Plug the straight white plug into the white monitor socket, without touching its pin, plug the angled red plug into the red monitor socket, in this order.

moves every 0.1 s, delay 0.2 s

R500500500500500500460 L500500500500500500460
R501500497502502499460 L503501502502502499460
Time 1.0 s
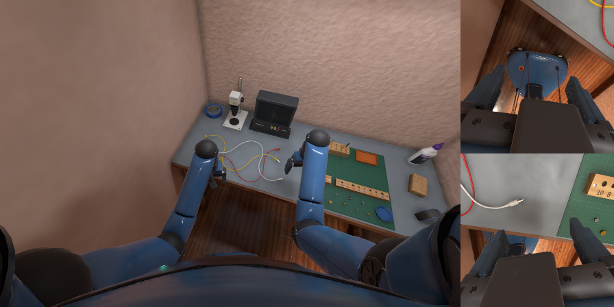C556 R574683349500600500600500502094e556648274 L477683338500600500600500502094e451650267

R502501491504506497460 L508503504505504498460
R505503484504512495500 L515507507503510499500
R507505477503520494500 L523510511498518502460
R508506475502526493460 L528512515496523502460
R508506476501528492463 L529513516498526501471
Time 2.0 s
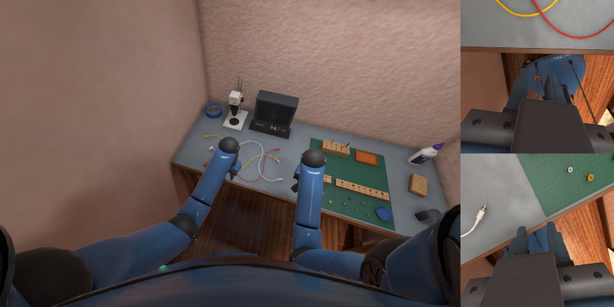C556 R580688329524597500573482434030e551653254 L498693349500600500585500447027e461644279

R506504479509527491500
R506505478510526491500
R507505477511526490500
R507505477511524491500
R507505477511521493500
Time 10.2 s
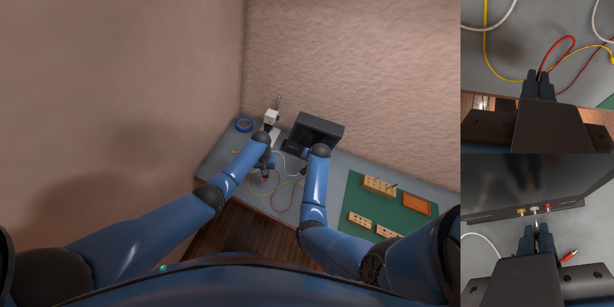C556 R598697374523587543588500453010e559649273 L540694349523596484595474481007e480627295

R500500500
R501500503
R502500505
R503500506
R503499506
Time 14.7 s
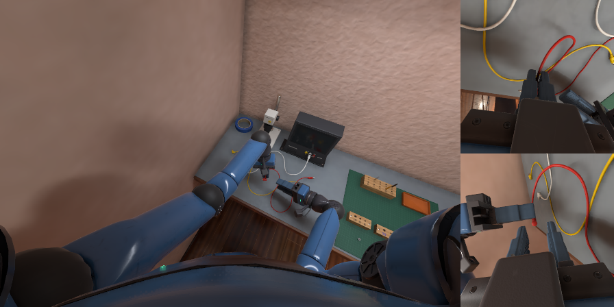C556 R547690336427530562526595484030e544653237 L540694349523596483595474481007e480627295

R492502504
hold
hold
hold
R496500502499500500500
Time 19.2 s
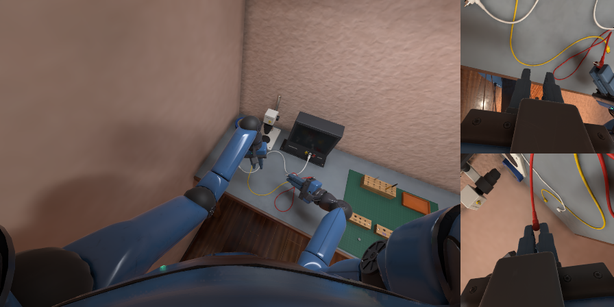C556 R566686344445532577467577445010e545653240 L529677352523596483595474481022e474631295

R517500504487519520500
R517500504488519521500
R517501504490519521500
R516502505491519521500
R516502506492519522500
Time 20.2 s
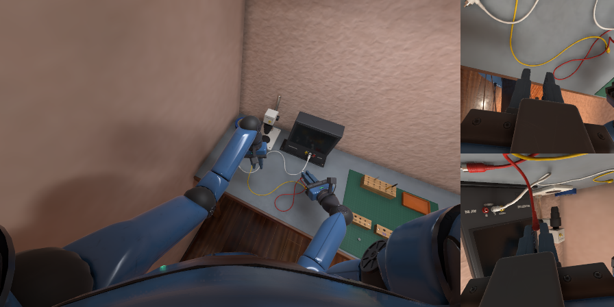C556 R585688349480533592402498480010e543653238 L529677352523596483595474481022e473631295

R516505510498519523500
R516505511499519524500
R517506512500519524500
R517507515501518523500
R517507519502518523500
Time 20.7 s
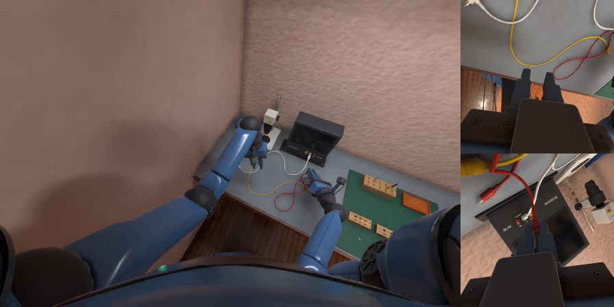C556 R594691355499532595413454515010e545653240 L529677352523596483595474481022e474631295

R516507524502515520500
R514508527502510512500
R510507525501505506500
R505504518
R502502510
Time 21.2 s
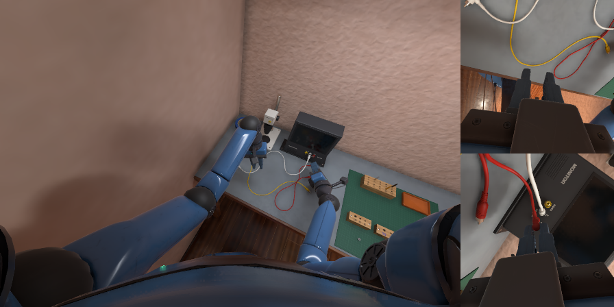C556 R603695367514530594439427532010e553653250 L529677352523596483595474481022e474631295

hold
hold
hold
hold
hold
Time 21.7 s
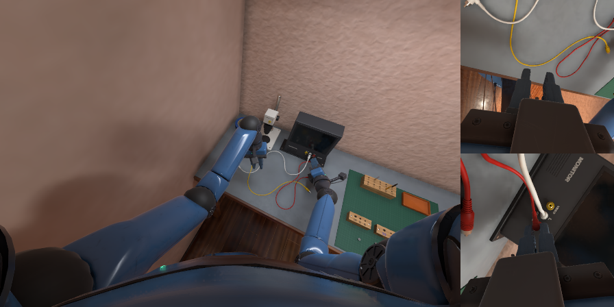C556 R604696371514531594440427533010e554653252 L529677352523596483595474481022e474631295

R501500502
R502500505499500500500
R502500506
R503500506
R503500506
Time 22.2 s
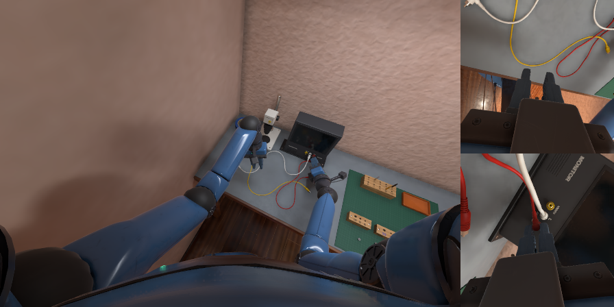C556 R605696373514531594440427533010e555653254 L529677352523596483595474481022e473631295

R503499506
R503499506
R504499507
R505499508
R505499509
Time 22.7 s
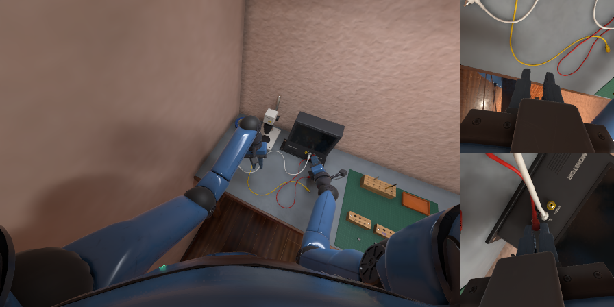C556 R606696376513532594440427533010e557653257 L529677353523596483595474481022e474631295

R505499510
R506499511
R506499510
R506499510
hold
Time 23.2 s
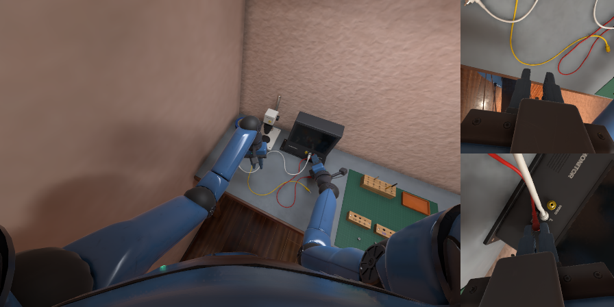C556 R607696377513532594440427533010e558652259 L529677353523596483595474481022e474631295

hold
R504499506
R502499504
R501499503
R501499502501501500511
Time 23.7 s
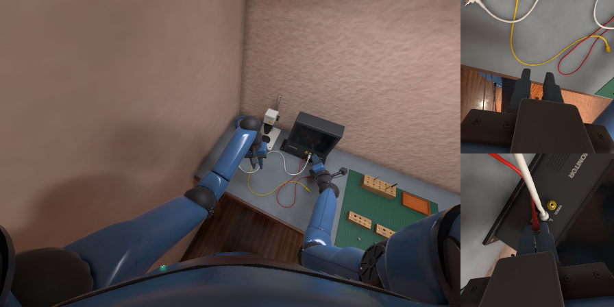C556 R607696377513532594440427533010e558652259 L529677352523596483595474481022e474631295

R501499501
hold
hold
hold
hold
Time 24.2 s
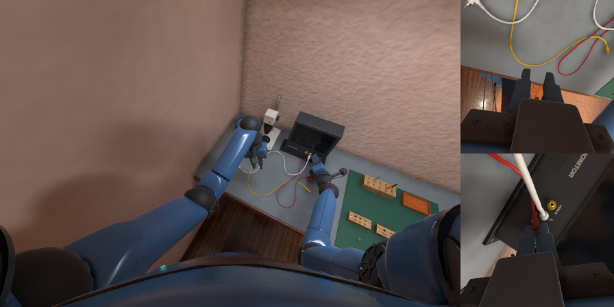C556 R607696377513531594440427533021e558652258 L529677352523596483595474481022e474631295

R499499499
R499497493
R498493486500500499500
R497486477499498496500
R496479469499497492500
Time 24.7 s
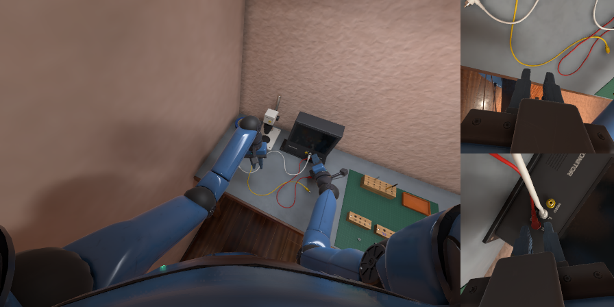C556 R606695374514531594440427533021e556653255 L529677352523596483595474481022e473631294

R496474468499495485500
R496472472498493480500
R497474477498494481500
R497478482498495485500
R498483488499497490500
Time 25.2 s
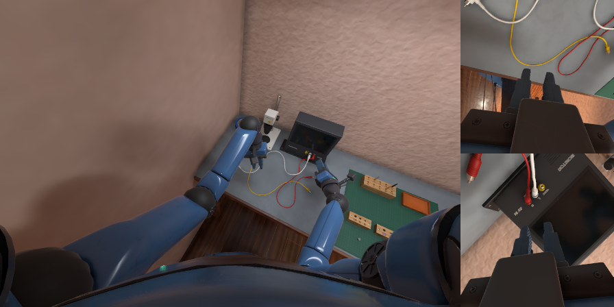C556 R604682359514531594420448529021e547653242 L529677352523596483595474481022e474631295

R499489493500498494500
R499494497
R500498499
hold
hold
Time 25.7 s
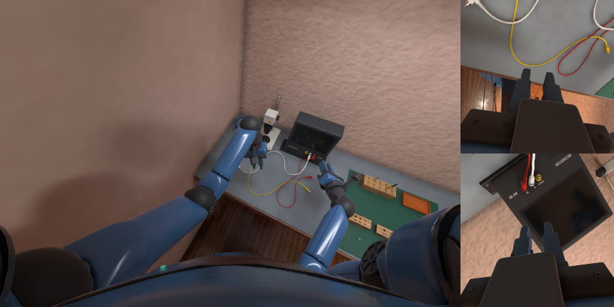C556 R603676355513531594414457527021e544653239 L529677352523596483595474481022e474631295

hold
hold
hold
hold
hold
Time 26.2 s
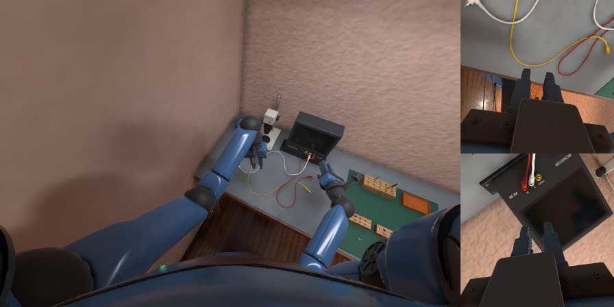C556 R604676355513531594414457526021e544653239 L529677352523596483595474481022e474631295

hold
hold
hold
hold
hold
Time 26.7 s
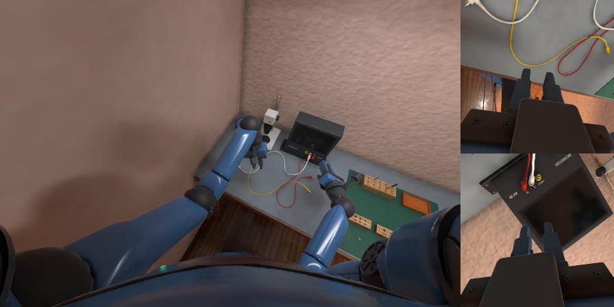C556 R604676355513531594414457526021e544653239 L529677352523596483595474481022e474631295

done
